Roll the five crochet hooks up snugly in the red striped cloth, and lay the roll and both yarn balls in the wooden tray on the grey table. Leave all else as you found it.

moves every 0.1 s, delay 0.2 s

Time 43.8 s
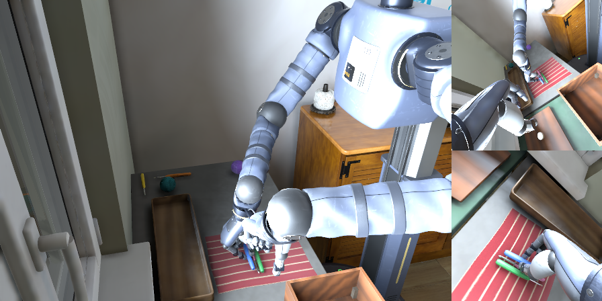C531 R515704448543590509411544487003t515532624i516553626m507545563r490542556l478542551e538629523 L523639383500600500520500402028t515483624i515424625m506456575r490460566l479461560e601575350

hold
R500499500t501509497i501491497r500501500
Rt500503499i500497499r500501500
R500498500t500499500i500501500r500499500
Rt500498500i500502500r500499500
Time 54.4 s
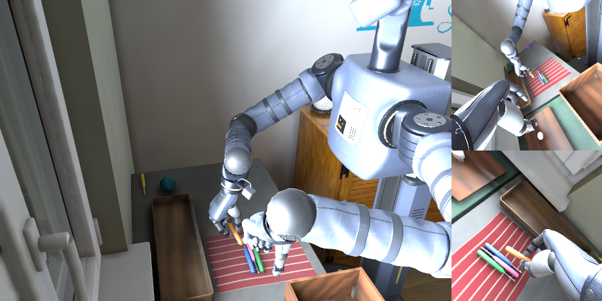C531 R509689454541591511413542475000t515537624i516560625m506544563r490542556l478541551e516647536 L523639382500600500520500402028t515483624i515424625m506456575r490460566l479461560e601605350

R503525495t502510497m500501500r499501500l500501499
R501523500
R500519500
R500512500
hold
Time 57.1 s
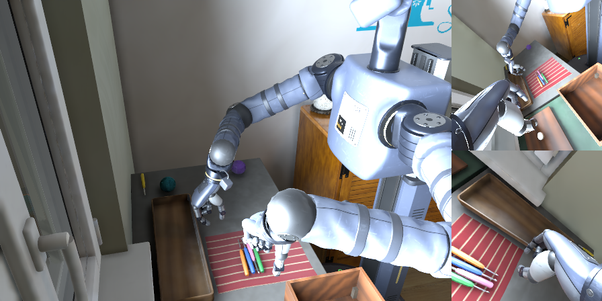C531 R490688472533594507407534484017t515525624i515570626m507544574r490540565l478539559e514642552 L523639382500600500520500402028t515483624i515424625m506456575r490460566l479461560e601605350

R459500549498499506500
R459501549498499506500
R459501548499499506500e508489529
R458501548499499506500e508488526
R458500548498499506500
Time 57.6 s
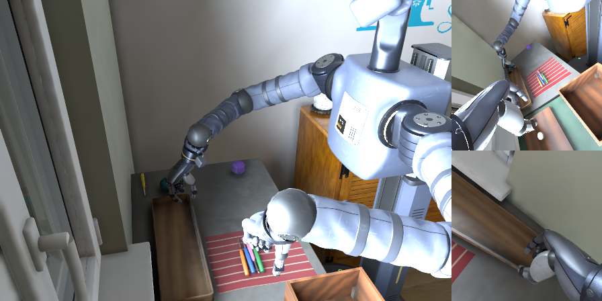C531 R467688498522597505404523481017t515525624i515570626m507543574r490540566l478539560e518637573 L523639382500600500520500402028t515483624i515424625m506456575r490460566l479461560e601605350

R459500549498499507500
R459500549499499507500
R459500548499499506500
R461501545498499506500
R465501541498499506500
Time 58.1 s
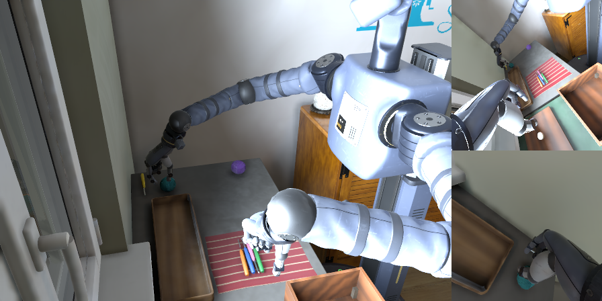C531 R444689525511599503403511478017t515525624i515570626m507543574r490540566l478539560e522633584 L523639382500600500520500402028t515483624i515424625m506456575r490460566l479461560e601604350

R469500536499499505500
R474499530499500504500
R480500523500500504500
R489500513
R497500504500500501500
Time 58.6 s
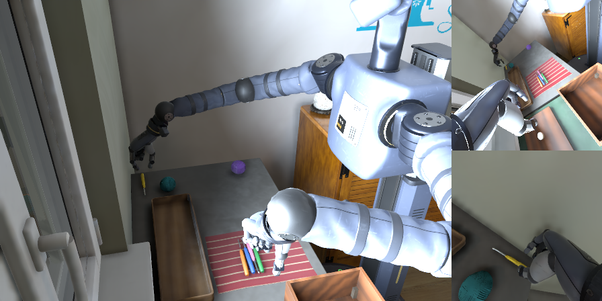C531 R425689546502600500403502477017t515525624i515570626m507543574r490540566l478539560e521631583 L523639383500600500520500402028t515483624i515424625m506456575r490460566l479461560e601604350

R500500500
hold
R500503500e499497501
R500514499500499500500
R500526500
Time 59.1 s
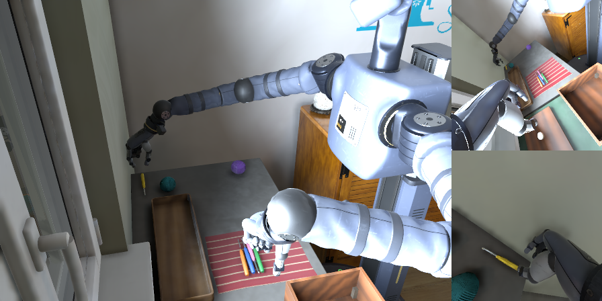C531 R422689549500600500403500476017t515525624i515570626m507543574r490540566l478539560e520631583 L523639382500600500520500402028t515483624i515424625m506456575r490460566l479461560e601604350

R500531499500499500500
R500528500
R500523500
R501519501
R500511500
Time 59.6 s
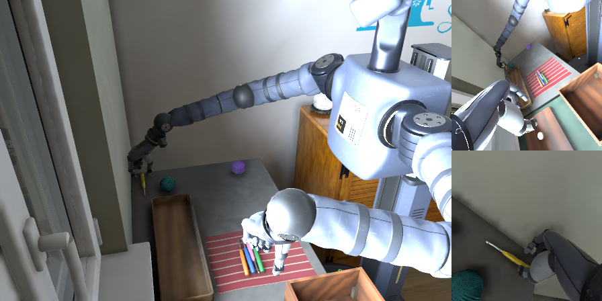C531 R422702549500600500403500475017t515525624i515570626m507543574r490540566l478539560e520635579 L523639382500600500520500402028t515483624i515424625m506456575r490460566l479461560e601605350

hold
hold
Rt500504500i499496500
Rt500505500i500495500
Ri500494500
Rt500504500i501494500
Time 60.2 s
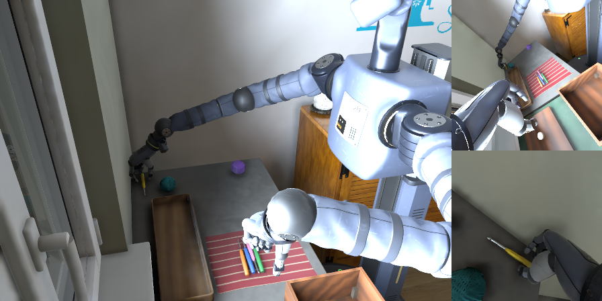C531 R422706549500600500403500475016t515525624i515569626m507543574r490540566l478539560e520638576 L523639382500600500520500402028t515483624i515424625m506456575r490460566l479461560e601605350

Rt500504500i501494500
Rt500504500i501493500
Rt500504500i501493500
Rt500504500i501493499
Rt500499500i501492499
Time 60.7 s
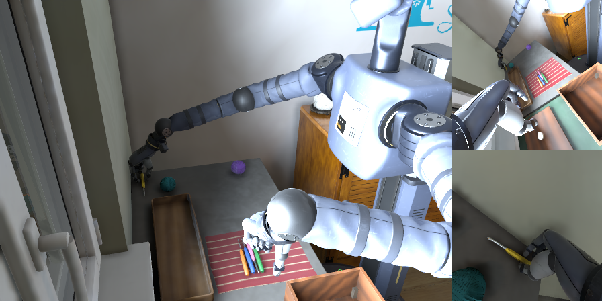C531 R422706549500600500403500475005t515532624i516561626m507543574r490540566l478539560e520638576 L523639382500600500520500402028t515483624i515424625m506456575r490460566l479461560e601605350

Rt500503499i500495498
Rt501508497i501492497m500500498r500500499l501501499
Rt501514496i501489496m500500497r500500497l501501497
Ri502489496m500500497
Rm500500497r500500497
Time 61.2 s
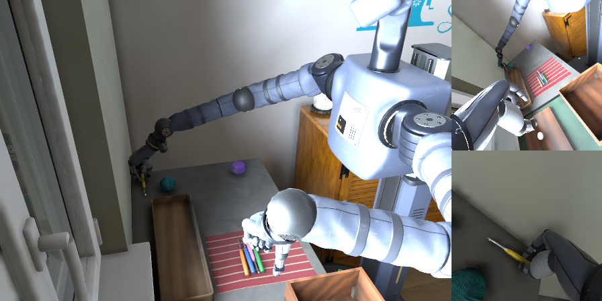C531 R422706549500600500403500475003t515532624i516556626m507543574r490540566l478539559e520638576 L523639382500600500520500402028t515483624i515424625m506456575r490460566l479461560e601605350

Ri502488496m500500497r500500497l501500498
Rm500500497l501500498
Rm500500497r500500497l500500498
Rm500500497r500501497l500500498
hold
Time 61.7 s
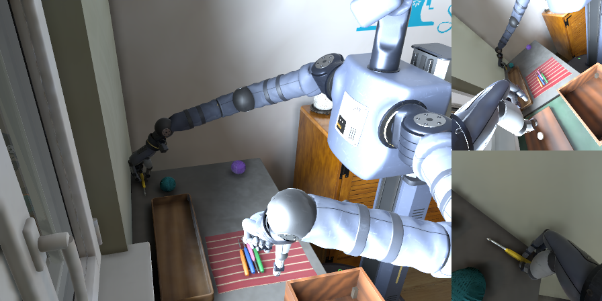C531 R422706549500600500403500475001t515534624i516556626m507544569r490540561l479540555e520638576 L523639382500600500520500402028t515483624i515424625m506456575r490460566l479461560e601605350

Rm500500497r500501497l500501498
hold
hold
R500485500m500501498r500501499l500501499
R501469499
R507457492500500499500
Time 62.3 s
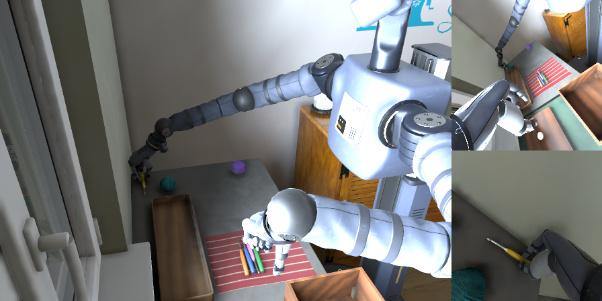C531 R422706549500600500403500475001t515534624i516556626m507544564r490541557l478541552e520638576 L523639382500600500520500402028t515483624i515424625m506456575r490460566l479461560e601605350

R516457482500500497500
R528471468501501495500e503488513
R538489456502501494500e502495506
R542499451502501493500e501501500
R543501450501502493500
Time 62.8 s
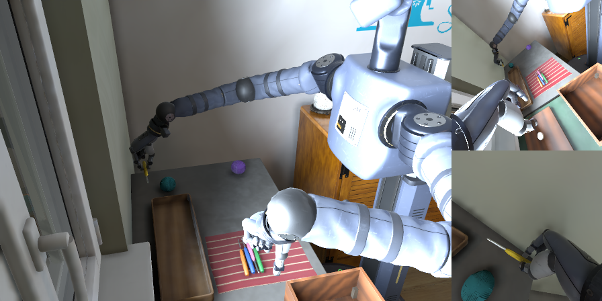C531 R429688541504600501403504476002t515534624i516556626m507545563r490542556l478541552e522631585 L523639383500600500520500402028t515483624i515424625m506456575r490460566l479461560e601605350

R543500450501502493500
R544500450502501492500
R543500450502501492500
R543501451501502493500
R543501451501502493500e490507473
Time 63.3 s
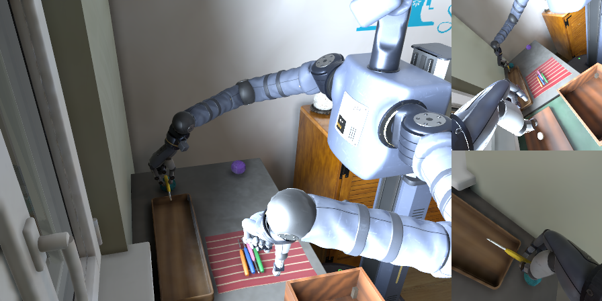C531 R453688515516599504404516479002t515534624i516556626m507545563r490542556l478541552e520634581 L523639382500600500520500402028t515483624i515424625m506456575r490460566l479461560e601605350

R543501451502501493500e489506469
R543500451502501493500e490508465
R543500451502501493500e492510461
R543500451502501493500e494510458
R543501451502501493500e496509456
